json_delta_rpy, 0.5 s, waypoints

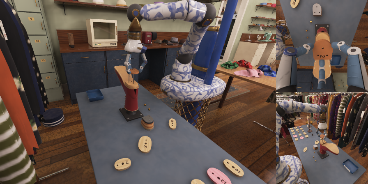R 505 90 1044, 1 0 -100, 88 -48 1, 57, tips 0 -35 147, 34 18 146, -32 18 147. Base. Camera 803 688 1257, -43 -78 -46, -88 47 4

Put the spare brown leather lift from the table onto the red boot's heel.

{"arm": {"position": {"x": 0.3, "y": 0.2, "z": -8.2}, "grip": 0.30, "thumb": {"thumb_x": 0.0, "thumb_y": 4.6, "thumb_z": -1.0}, "index": {"index_x": -6.7, "index_y": -4.1, "index_z": -1.8}, "middle": {"middle_x": 5.4, "middle_y": -2.8, "middle_z": -1.5}}, "base": {"forward": 0.0, "left": 0.1, "turn_left": 0.0}}
